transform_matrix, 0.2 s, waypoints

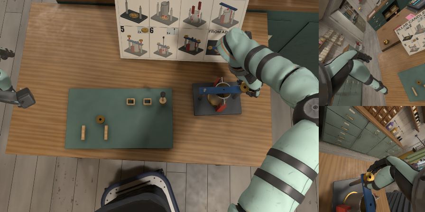R 374 -512 1004, 0 0 -100, -89 -45 0, 25, tips 11 18 105, 20 55 105, 6 57 106. L 468 30 1350, 0 0 -100, -100 0 0, 81, tips 13 10 103, 18 -89 104, 3 -90 105. Base. Camera 226 -174 1829, 21 -7 -98, -32 -95 0
right matrix: 0.453 -0.892 0.002 0.374 -0.892 -0.453 -0.001 -0.512 0.002 -0.002 -1.000 1.004; gripper: 0.025; thumb: 0.011 0.018 0.105; index: 0.020 0.055 0.105; middle: 0.006 0.057 0.106
left matrix: 0.002 -1.000 0.000 0.468 -1.000 -0.002 -0.002 0.030 0.002 0.000 -1.000 1.350; gripper: 0.081; thumb: 0.013 0.010 0.103; index: 0.018 -0.089 0.104; middle: 0.003 -0.090 0.105
base: 0.000 0.000 0.000

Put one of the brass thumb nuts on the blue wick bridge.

right matrix: 0.025 -1.000 0.002 0.374 -1.000 -0.025 0.000 -0.511 0.000 -0.002 -1.000 1.003; gripper: 0.010; thumb: 0.012 0.021 0.104; index: 0.020 0.054 0.105; middle: 0.005 0.054 0.105
left matrix: 0.001 -1.000 0.000 0.467 -1.000 -0.001 -0.002 0.030 0.002 0.000 -1.000 1.350
